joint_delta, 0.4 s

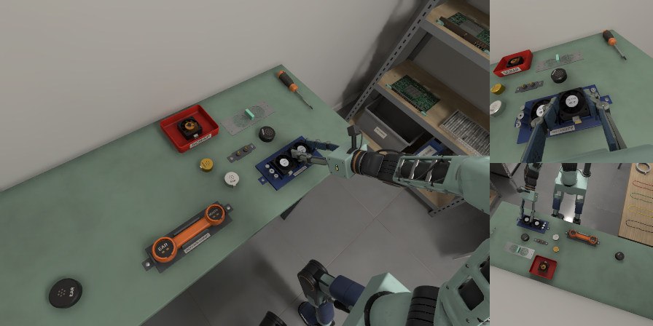R joints -12 17 -54 138 -65 -40 -133, 488 -217 56, 77 -9 -63, -11 -99 0, 59. Torso joints 252. Base. Camera 366 335 722, 27 -47 -84, -71 -68 15

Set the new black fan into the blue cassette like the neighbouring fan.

R509524506503523478484490
